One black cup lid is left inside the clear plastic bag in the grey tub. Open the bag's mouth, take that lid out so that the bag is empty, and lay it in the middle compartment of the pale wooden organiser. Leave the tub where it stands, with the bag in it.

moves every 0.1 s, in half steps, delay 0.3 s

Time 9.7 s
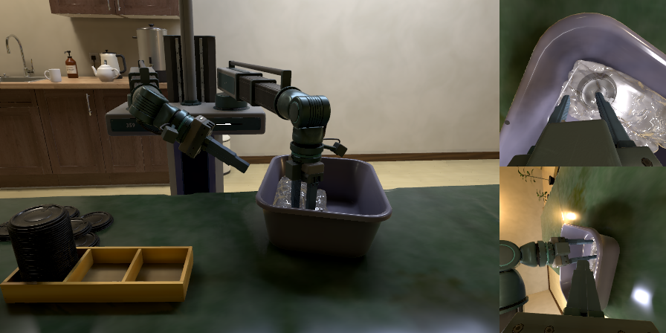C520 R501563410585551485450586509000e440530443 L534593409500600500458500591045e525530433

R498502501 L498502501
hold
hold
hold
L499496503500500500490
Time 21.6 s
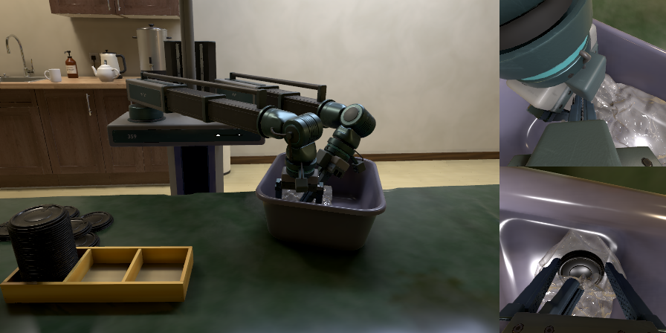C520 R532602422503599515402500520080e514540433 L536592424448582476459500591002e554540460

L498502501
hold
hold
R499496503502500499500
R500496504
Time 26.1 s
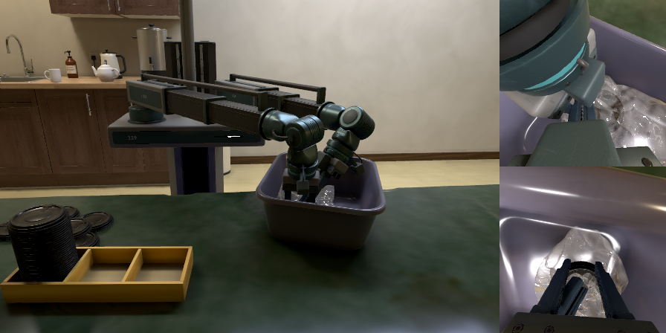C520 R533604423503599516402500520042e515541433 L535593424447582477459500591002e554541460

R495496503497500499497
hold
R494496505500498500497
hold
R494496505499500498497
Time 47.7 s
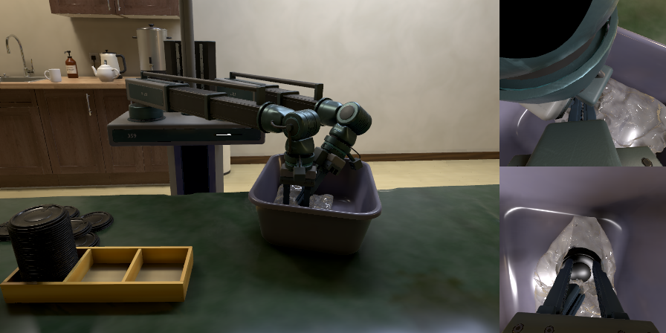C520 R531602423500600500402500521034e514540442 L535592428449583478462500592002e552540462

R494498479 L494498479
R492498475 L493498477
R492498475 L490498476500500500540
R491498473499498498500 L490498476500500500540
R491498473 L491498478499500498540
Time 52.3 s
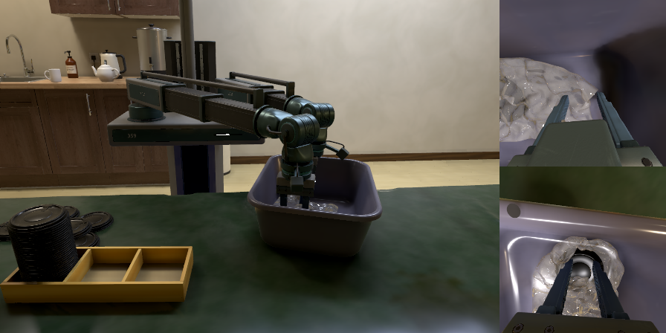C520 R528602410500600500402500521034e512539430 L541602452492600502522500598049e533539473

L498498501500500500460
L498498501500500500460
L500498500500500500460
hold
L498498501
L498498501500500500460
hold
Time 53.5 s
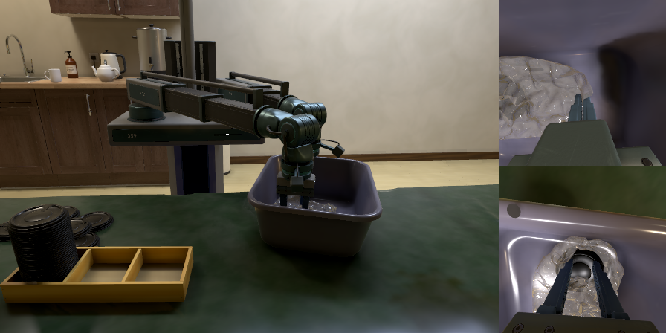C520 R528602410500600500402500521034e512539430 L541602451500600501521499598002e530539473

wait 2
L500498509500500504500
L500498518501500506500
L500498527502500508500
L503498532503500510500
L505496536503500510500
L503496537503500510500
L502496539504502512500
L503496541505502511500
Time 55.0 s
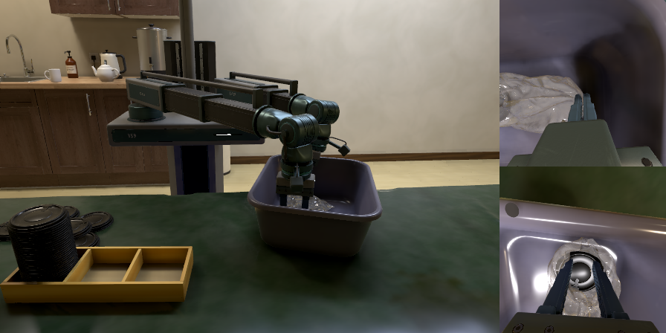C520 R528602410501600500402500521034e512539430 L542601462484599499521504598002e538539484

hold
hold
R497498499
hold
hold
hold
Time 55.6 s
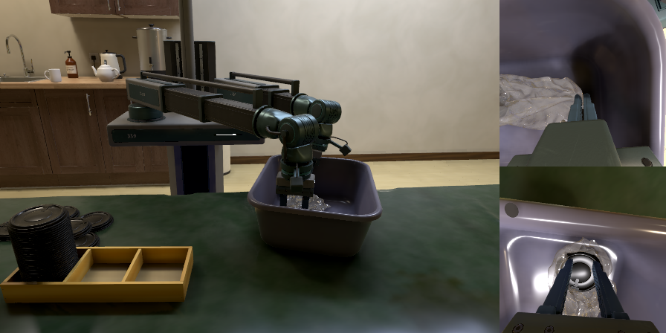C520 R528602410501600500402500521034e512540429 L543601463482598499520504598003e540540484

L504498525
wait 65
L501496520510502506500
L497492517510502515500
L494486514511504521500
L492482511508504525500
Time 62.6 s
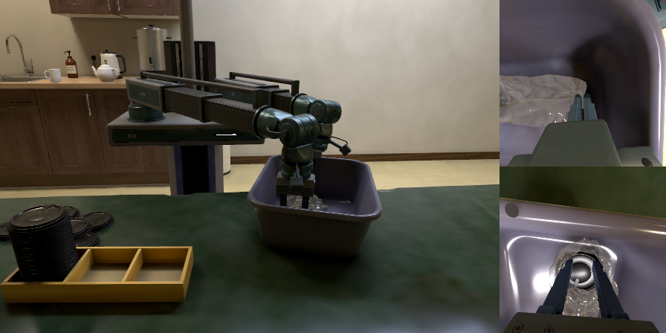C520 R528602410500600500402500521034e512540429 L543601463482598499520504598003e540540485

L493478508506502529500
L492474506501502529500
L494472505496500527500
L493470504493500526500
L493468504491500527500
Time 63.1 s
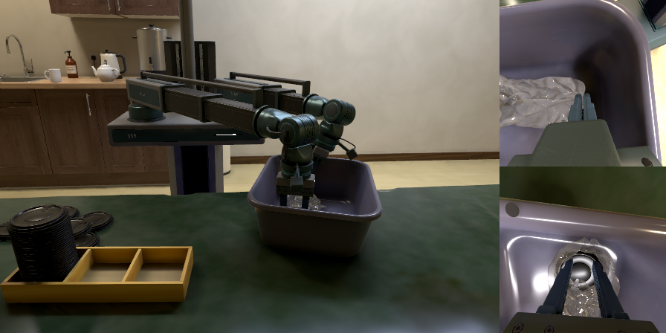C520 R528602410500600500402500521034e512540429 L541598462462593501519507598002e549540482

L492464502489500526500
L494462501489500526500
L495458498489500526500
L495454494487500527500
L494452492487500527500
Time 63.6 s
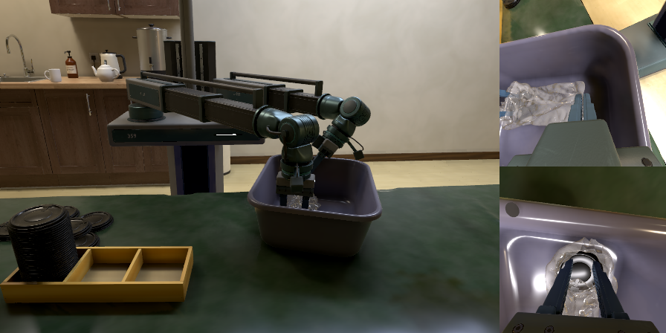C520 R528602410500600500402500521034e512540429 L539590460442581491514521597002e558540485

L497456495490500523500
L497462499492502520500
L496474506
L499486512499504507500
hold
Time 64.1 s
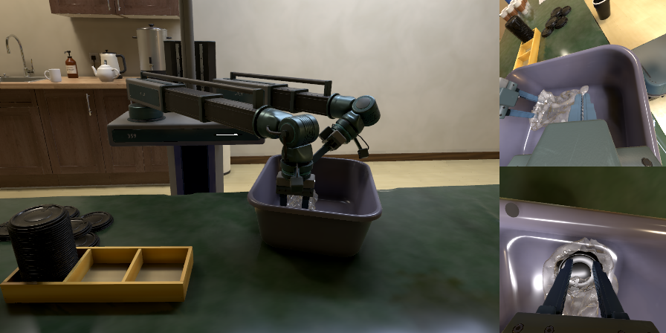C520 R528602410500600500402500521034e512540429 L538580455427565479504536593002e565540487

L498490514
hold
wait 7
L498492510
R497498499500500500540 L497494504504506503500
R497498499500500500540 L496496500
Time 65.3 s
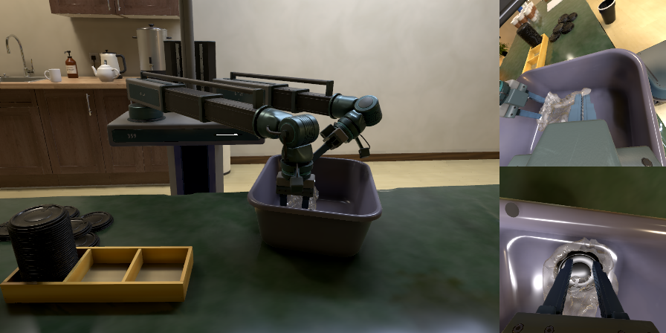C520 R528602410500600500402500521034e512540429 L538578454425561476502539592002e566540487

R497498499498500501540 L496496497501504502500
R497498499498500501540 L497496499
R497498499499500498534
R500500500500500500491 L500500500500500500500
R500498500 L498498501
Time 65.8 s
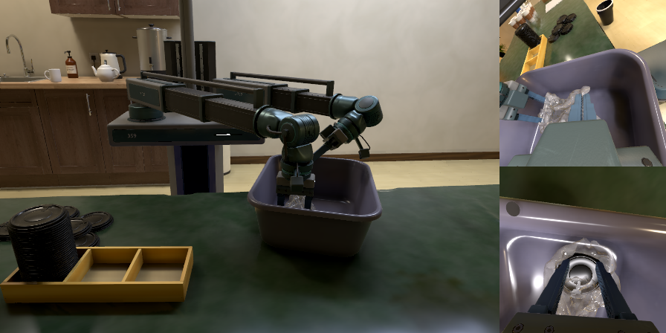C520 R528602410500600500402500521052e512540429 L537578453424561478504537593002e566540485

hold
hold
hold
hold
hold
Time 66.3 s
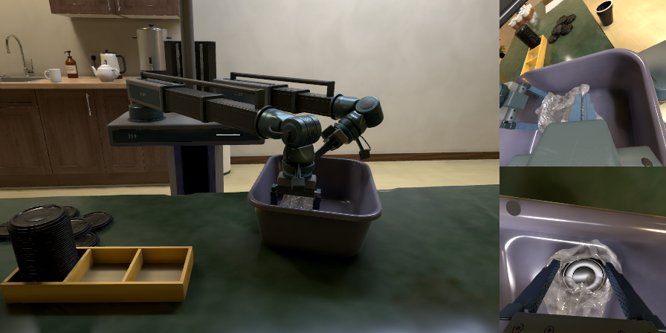C520 R528603410498600501402498521080e513540429 L537578453424561479504537593002e566540484

hold
L498498501
R500496500
hold
hold
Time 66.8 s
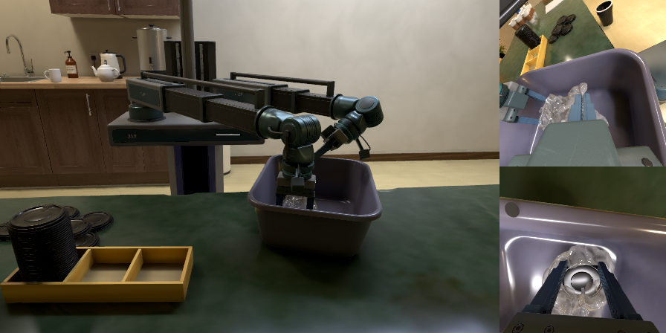C520 R527603410499600500402498521053e513540429 L537578453424561479504537593002e566540484

hold
hold
hold
hold
hold
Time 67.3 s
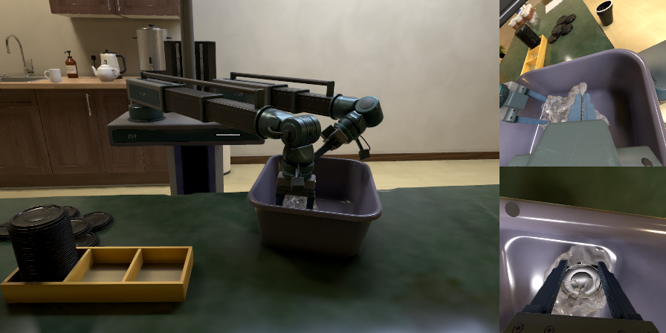C520 R528603410499600500402498521054e513540429 L537578453424561479504537593002e566540484

hold
hold
hold
hold
hold
hold
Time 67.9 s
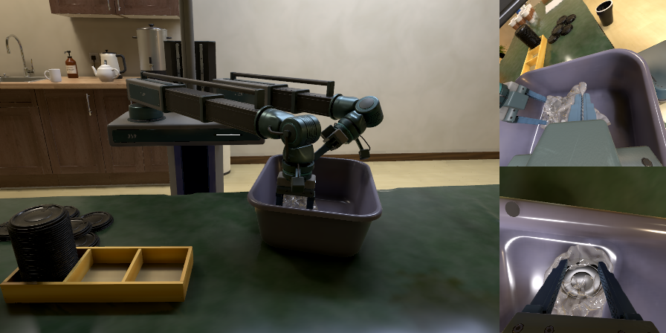C520 R528603410499600500402498521053e513540429 L537578453424561479504537593002e566540484

hold
hold
hold
hold
hold
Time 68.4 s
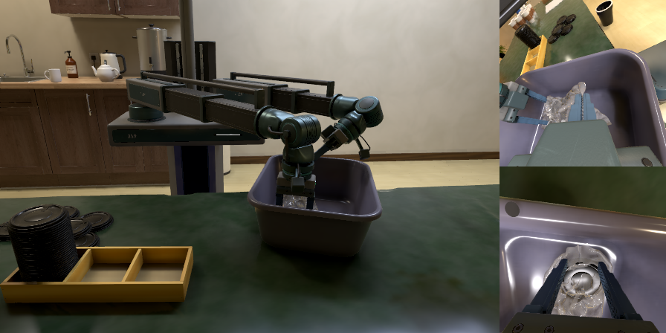C520 R528603410499600500402499521053e513540429 L537578453424561479504537593002e566540484

hold
hold
hold
hold
hold
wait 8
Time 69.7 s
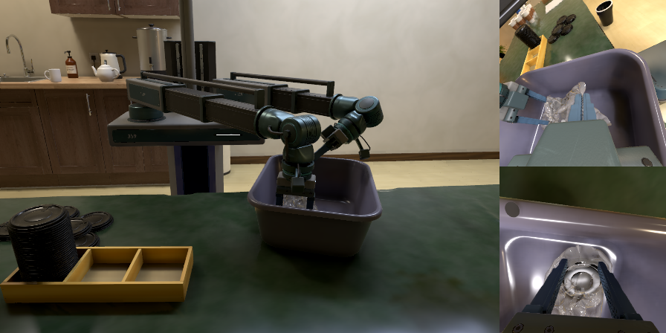C520 R528603410499600500402499521053e513540429 L537578453424561479504537593002e566540484

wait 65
R498496501497500495527 L498496501
R497496499 L499492503496498502500
R497498499499502494500 L500490504496498505500
L501488506496498505500
R497498499499500498500 L500490504
L500492504496498502500
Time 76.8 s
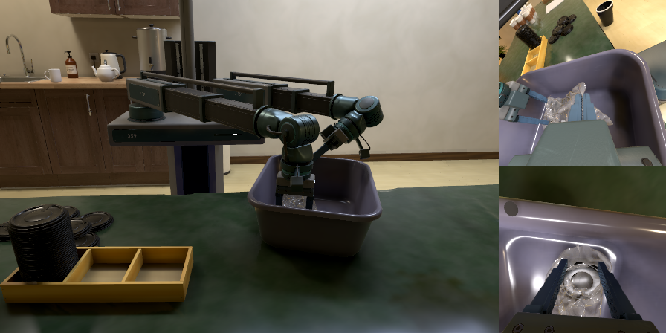C520 R527602410500600500402500521053e512540430 L537578453424561478503538592002e566540485

hold
hold
L498496501
hold
hold
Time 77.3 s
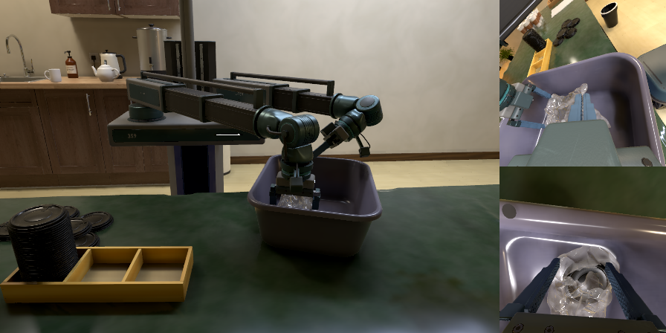C520 R527602410500600500402500522080e512540429 L537576454423558474501541591002e567540488

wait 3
R494498496 L493496481
R491498491 L487496462497500499500
R489498488 L484496452
R493498490 L486496455497498499500
R495498494 L493498472
R498498496495498496500
hold
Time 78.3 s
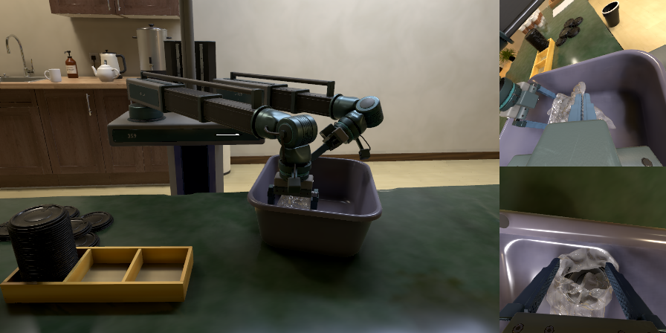C520 R526602409500600500402500522080e511540428 L535576448422558474501542591002e566540482

R496494502499500498500 L497494504
hold
R498496501
hold
R499488503e500492500 L498488501e500492500
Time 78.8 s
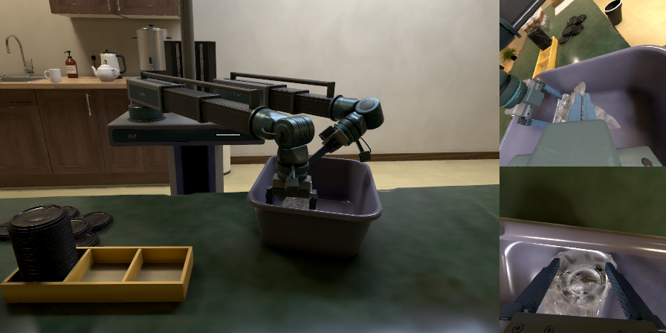C520 R526603408502600499402502521080e509540428 L535576444423557473500543590002e565540480

R498472501e500476500 L498472501e500476500
R498454501e500462500 L499454503e502462499
R498444501e500456500 L497444504e503456501
R499440503e500456500 L496440502e504456500
R498440501e500456500 L498442501e504456500
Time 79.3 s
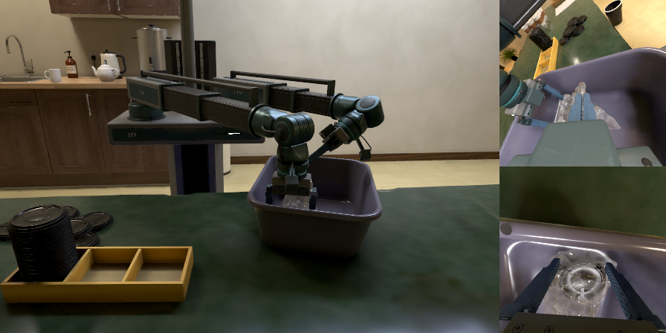C520 R526600408502600499402502521080e509537428 L535574444423557473500543590002e565537480

R498444501e500456500 L498450501e502456499
R498456501e500460500 L498462501e497460499
hold
hold
hold
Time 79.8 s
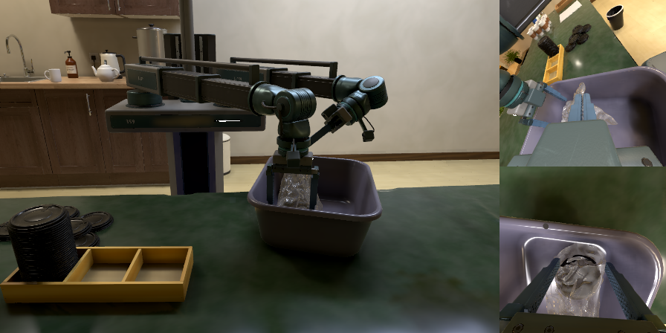C520 R526589408502600499402502521080e509525428 L535562444422556473499543590002e566525480

hold
hold
hold
hold
hold
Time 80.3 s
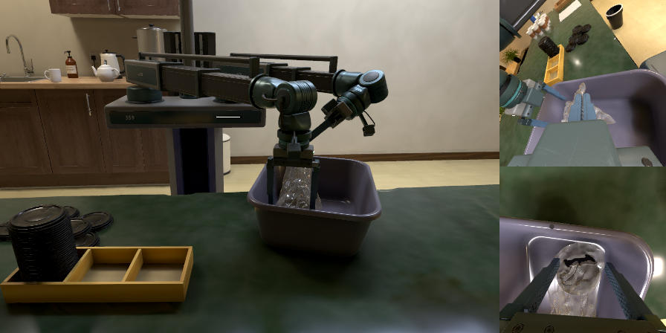C520 R526585408502600499402502521080e509522428 L535559444423557473500543590002e565522480

R496496502501500502460
R494496501502500504460
R495496503501500502460
R496496502500500500460
R498496501500500500460
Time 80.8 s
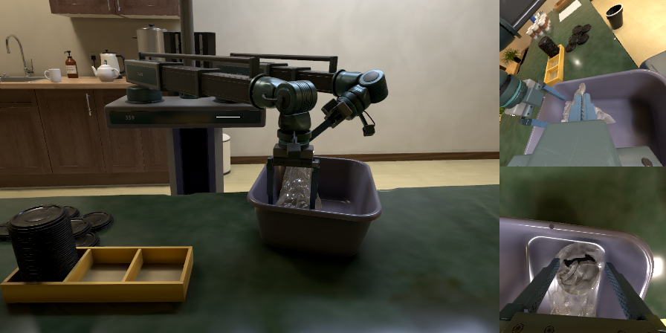C520 R526585408502600499402502521080e509522428 L535559444423557473500543590002e565522480

R498496501500500500473
hold
hold
hold
hold
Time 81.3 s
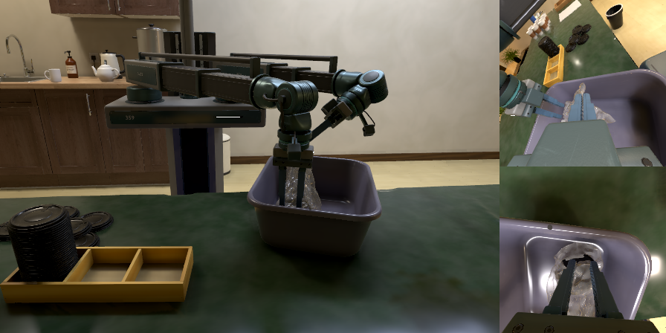C520 R525585408500600500402500521020e510522428 L535559444423557473500543590002e565522480

R498500501 L497500504
R498514501e502518499 L497514504e500518500
R498530501e502534499 L498530501e500534500
R498544501e500542500 L498544501e499542498
R499550503e500544500 L498548501e497544499
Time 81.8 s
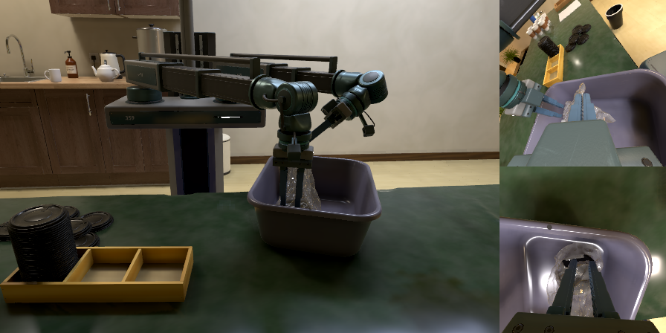C520 R525586408500600500402500521020e509522428 L534559444423557473500543590002e565522480

R499548503e500544500 L498546501e499544498
R498540501e500544500 L498538501e502544499
R498526501e500530500 L498522501e503530501
hold
L497494504
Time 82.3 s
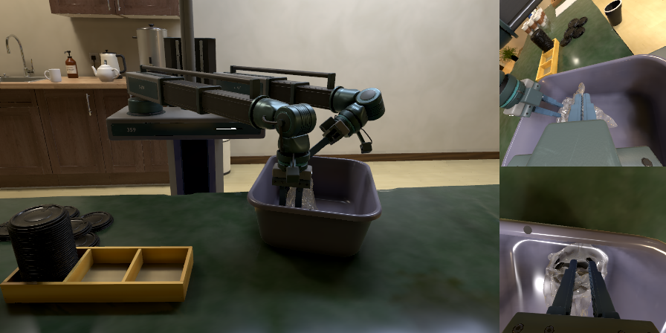C520 R525598408500600500402500521020e510534428 L535572444423558473501543590002e565534480

hold
hold
hold
hold
L502500513501502497500
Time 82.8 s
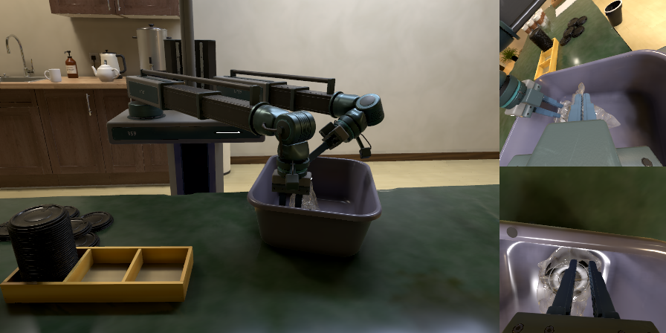C520 R525600408500600500402500521020e510537428 L534574444423557473500543590002e565537480

L506506529504502495500
L508510541506502495500
L507512548507502492500
L507510544507502492500
L506508533506502495500
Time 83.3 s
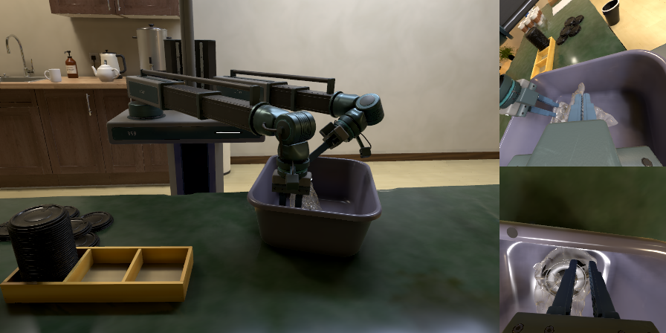C520 R525600408500600500402500521020e510537428 L536575448424560475502541591002e565537482

L503504519
L499498507502502499500
hold
hold
hold
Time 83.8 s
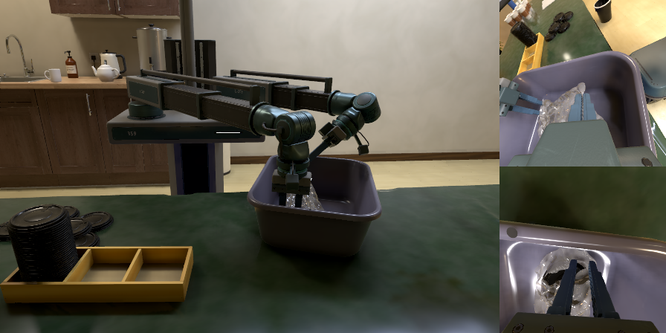C520 R525600408500600500402500521020e510537428 L537578456426564479505536593002e565537488

hold
hold
hold
hold
hold
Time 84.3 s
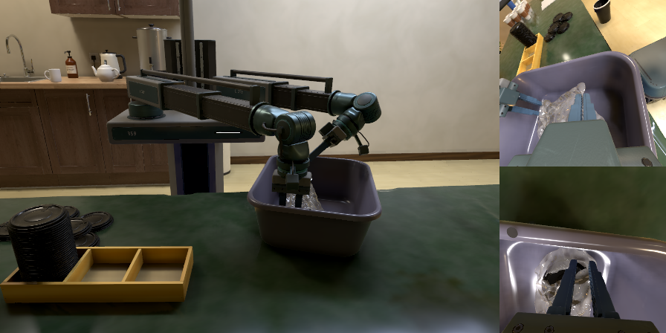C520 R525600408500600500402500521020e510537428 L537578456426564480505536593002e565537487

hold
R498496501499500498480 L498500501501500497500
R498496501498500492500 L499510503504500491500
R496494502496500484500 L501522506508502485500
R496492500494500476500 L502532508513504478500
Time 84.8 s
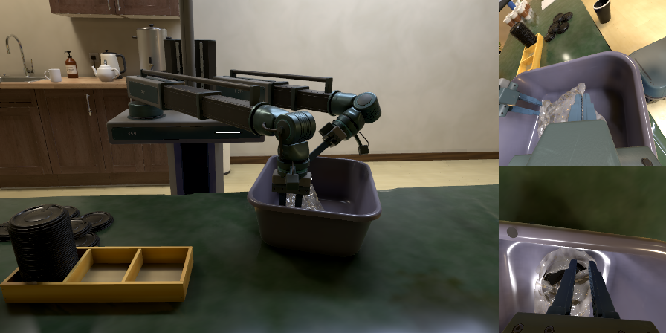C520 R525600408500600500402500521020e510537428 L537578456426564479505536593002e565537487

R497488499494500471500 L503540510516504474500
R497484499493500470500 L503540510517504471500
R497480499493500468500 L503538510516504469500
R496474497493500468500 L503536510515504468500
R497472499493500468500 L503532510512502467500
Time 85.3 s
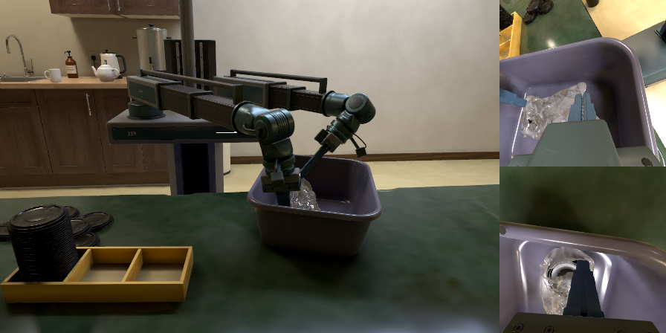C520 R525599407519598496404520521000e500537430 L538587458438578489513524596002e560537484

R496468500493500468500 L504528507507500465500
R496464500493500470500 L501524506502500465500
R496466500495500473500 L501520506502500465500
R498472501496500479500 L503516505503502467500
R498482501 L503510505503502471500
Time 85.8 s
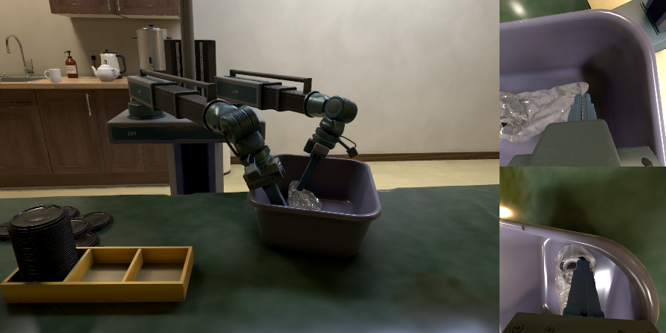C520 R524592407547588490414548518000e483537435 L539596460465594499520508598002e548537481

R498492501498500496500 L501504506502500479538
L500500504501500488500
L498498501
hold
R498496501
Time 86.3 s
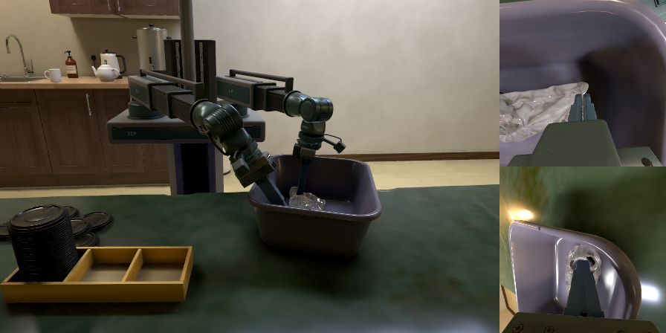C520 R524588407557581487421559517000e476537436 L540600461489599502522500598002e534537482

hold
hold
hold
hold
hold
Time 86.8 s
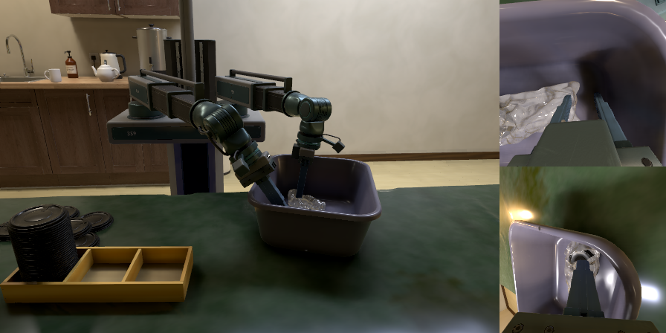C520 R524588407557581487421559517000e476537437 L540600461490599502522500598040e533537482

hold
hold
hold
hold
hold
